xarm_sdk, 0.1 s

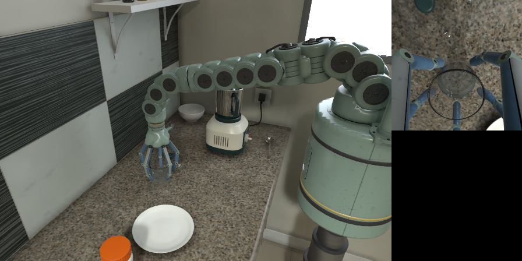R 657 86 55, 0 0 -100, -43 90 0, 80, tips 0 -46 192, 45 -15 192, 28 38 191, -28 38 191, -45 -15 192. Camera 171 865 738, 34 -81 -48, -92 -39 0
arm.set_servo_cartesian([656.7, 85.6, 54.5, 179.9, -0.1, -154.3])
arm.set_gripper_position(375)
arm.move_thumb(0.0, -45.5, 191.6)
arm.move_index(44.9, -14.6, 191.8)
arm.move_middle(27.6, 37.9, 191.4)
arm.move_ring(-27.6, 37.9, 191.4)
arm.move_little(-45.0, -14.6, 191.8)

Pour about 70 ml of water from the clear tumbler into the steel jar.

arm.set_servo_cartesian([656.4, 85.7, 52.8, 180.0, 0.2, -154.3])
arm.set_gripper_position(334)
arm.move_thumb(0.0, -40.5, 191.7)
arm.move_index(39.9, -12.6, 191.8)
arm.move_middle(24.6, 33.9, 191.4)
arm.move_ring(-24.6, 33.9, 191.4)
arm.move_little(-40.0, -12.6, 191.8)
